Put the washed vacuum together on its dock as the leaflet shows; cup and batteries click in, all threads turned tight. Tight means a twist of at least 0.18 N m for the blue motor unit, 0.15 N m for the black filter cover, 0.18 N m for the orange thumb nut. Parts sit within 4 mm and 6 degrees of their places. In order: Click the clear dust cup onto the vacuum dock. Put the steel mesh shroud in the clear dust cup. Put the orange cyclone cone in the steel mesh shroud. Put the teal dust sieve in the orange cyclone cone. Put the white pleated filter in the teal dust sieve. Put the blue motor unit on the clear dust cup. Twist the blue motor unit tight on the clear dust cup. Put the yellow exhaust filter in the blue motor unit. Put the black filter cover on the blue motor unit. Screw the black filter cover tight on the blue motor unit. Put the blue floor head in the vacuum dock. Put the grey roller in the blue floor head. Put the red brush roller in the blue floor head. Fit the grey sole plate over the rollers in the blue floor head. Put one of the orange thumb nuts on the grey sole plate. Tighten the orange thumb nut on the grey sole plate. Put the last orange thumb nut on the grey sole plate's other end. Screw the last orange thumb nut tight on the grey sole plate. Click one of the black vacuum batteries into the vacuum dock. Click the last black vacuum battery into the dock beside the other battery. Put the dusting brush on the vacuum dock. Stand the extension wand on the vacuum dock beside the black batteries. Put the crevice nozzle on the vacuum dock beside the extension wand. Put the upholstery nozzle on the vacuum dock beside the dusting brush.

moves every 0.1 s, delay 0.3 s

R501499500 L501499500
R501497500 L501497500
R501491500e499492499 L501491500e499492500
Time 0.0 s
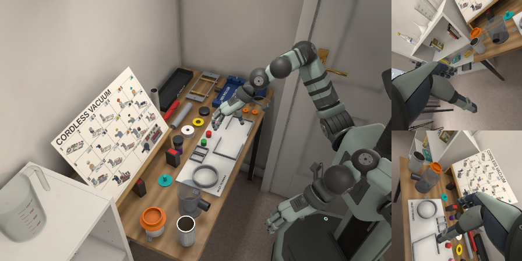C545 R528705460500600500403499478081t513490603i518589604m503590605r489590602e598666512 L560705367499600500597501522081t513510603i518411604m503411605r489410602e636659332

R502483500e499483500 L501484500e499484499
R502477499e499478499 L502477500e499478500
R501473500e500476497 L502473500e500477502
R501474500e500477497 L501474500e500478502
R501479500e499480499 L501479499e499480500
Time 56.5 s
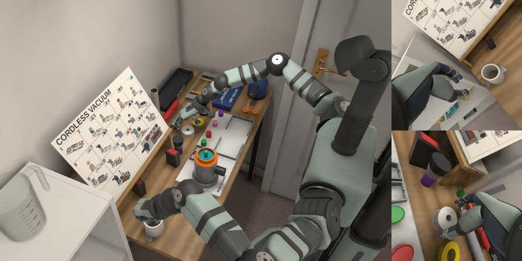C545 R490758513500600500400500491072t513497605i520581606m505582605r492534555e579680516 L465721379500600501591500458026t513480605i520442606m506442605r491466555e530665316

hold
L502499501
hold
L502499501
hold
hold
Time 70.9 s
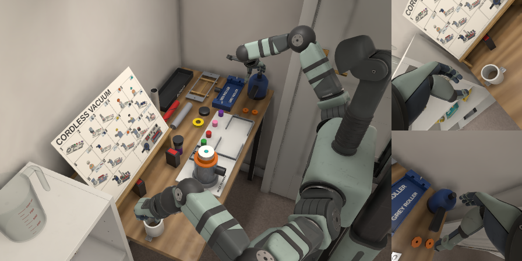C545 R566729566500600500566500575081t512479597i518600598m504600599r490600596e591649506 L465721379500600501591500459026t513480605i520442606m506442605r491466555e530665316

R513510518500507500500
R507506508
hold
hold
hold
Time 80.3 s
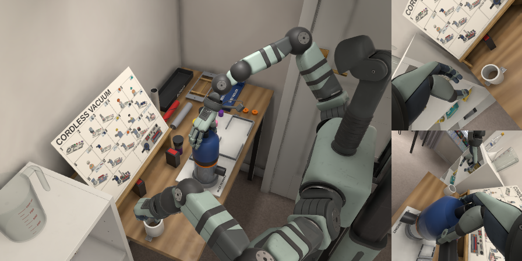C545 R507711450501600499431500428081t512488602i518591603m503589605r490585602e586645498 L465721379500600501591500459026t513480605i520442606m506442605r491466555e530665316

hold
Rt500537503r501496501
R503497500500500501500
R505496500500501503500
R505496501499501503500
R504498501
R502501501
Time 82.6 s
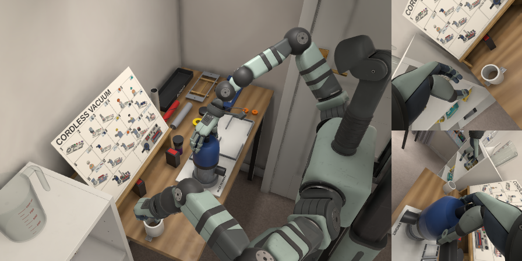C545 R508718450498600498423497436081t511488602i517591603m503589605r490585603e586646499 L465721379500600501591500458026t513480605i520442606m506442605r491466555e530665316

R501500501501547500500t502523504i498491503e486487455
R501500501501547500500t501523504
R501499501501547500500t500522504m500496501
R501499501501548501500
R501499501501543501500t499522504i499491503
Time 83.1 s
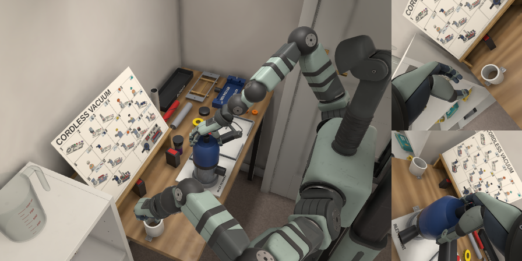C545 R508718450498600500401498511081t513488603i517592603m503590605r490585602e584637483 L465720379500600501591500459026t513480605i520442606m506442605r491466555e530665316

R501499501500533500500
R501499501500521500500
Rt500522504
hold
R502499501500500500500
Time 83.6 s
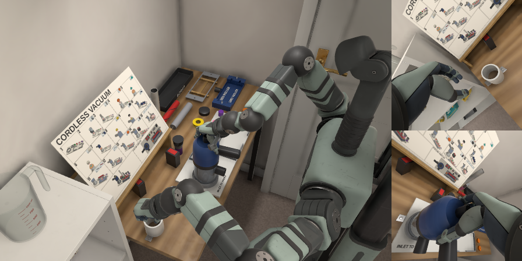C545 R508718450498600502438497578081t512488602i517592603m503590605r490585602e575639457 L465721379500600501591500459026t513480605i520442606m506442605r491466555e529665316

hold
R501500501t500511503i499496502m500498500r501498500
Rt499500500i500501500m499500500r499500500
Rt500499500m500501500r500501500
Ri500501499m500501499
Rt500501500i500502499m500502499r501502500
Rm500502499r500502500
Rt500497499i500506496m500505497r500505499
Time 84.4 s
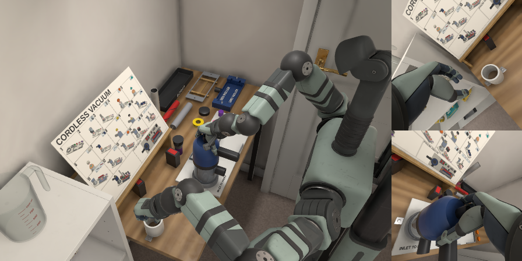C545 R508719450498600502444497583081t512485602i517592603m502590605r489585602e574640455 L465720379500600501591500458026t513480605i520442606m506442605r491466555e529665316

Rt501493496i500511492m500508495r500510496
Rt499491494i500512490m501509494r500511495
Rt500495497i500505496m501506497
Rt500500499i500499500m501502499
Rt501502501i500496503m500499501
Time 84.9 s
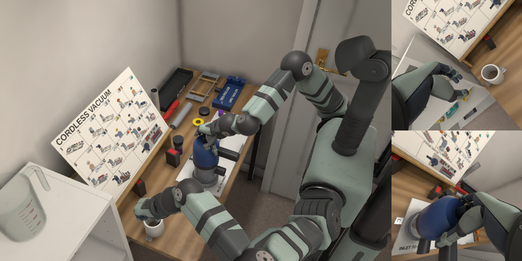C545 R508719450499600503444497583081t512481600i517599599m503597601r490593600e574640455 L465721379500600501591500458026t513480605i520442606m506442605r491466555e529665316

hold
hold
R502495501499500500500i500499501
R501487500497500498500t500501500
R501486500497495497500
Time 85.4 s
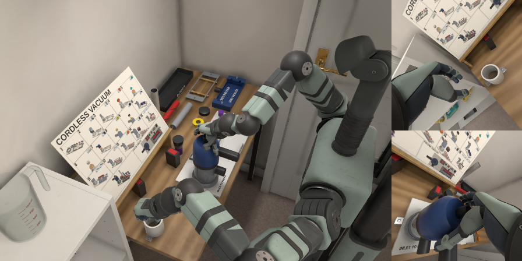C545 R508719450499600502444497583081t512479598i517599598m503600599r490599597e574640455 L465721379500600501591500459026t513480605i520442606m506442605r491466555e529665316

R501493500498486498500
R502498501499475499500
R502499501500464500500
R502500500500458501500
R501500500499457500500e513502548
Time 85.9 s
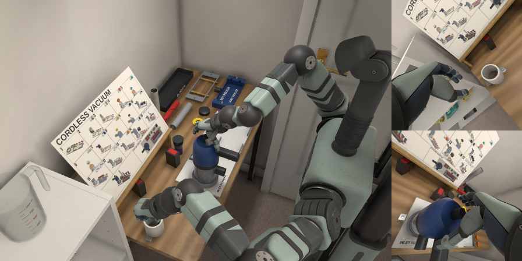C545 R508715450502600499432502574081t512480598i517599599m503600599r490599597e577637459 L465721379500600501591500458026t513480605i520442606m506442605r491466555e529665316

R501499500499457500500
R501500501499456500500
R501500500500456500500
R502499500500456500500
R502499500499457500500
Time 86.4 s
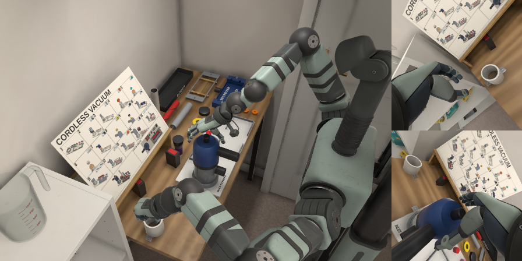C545 R508714450502600500400502504081t512480598i517599599m503600599r490599597e585636481 L465721379500600501591500458026t513480605i520442606m506442605r491466555e529665316

R501499501499457500500
R501499501500461501500
R501499500500469501500
R502505500500481500500
R502515500500492500500
